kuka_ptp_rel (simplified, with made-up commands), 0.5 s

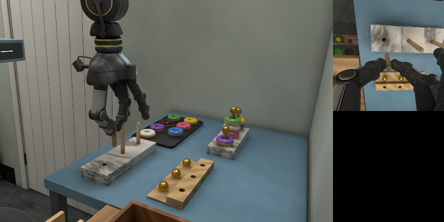R joints 29 43 27 105 -23 37 -70, 713 -77 143, 2 8 -100, 18 98 8, 5, tips 0 -16 175, 30 96 175, 0 12 177, -30 99 174. Torso joints 594. Camera 1001 -639 367, -26 92 -28, 96 28 5

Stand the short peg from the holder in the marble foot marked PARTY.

PTP_REL {A1 -0.30, A2 1.48, A3 -1.95, A4 3.44, A5 -1.78, A6 -5.11, A7 1.01}
GRIP(0.0)
SET_ring({ring_x 0.0, ring_y -3.0, ring_z 0.5})
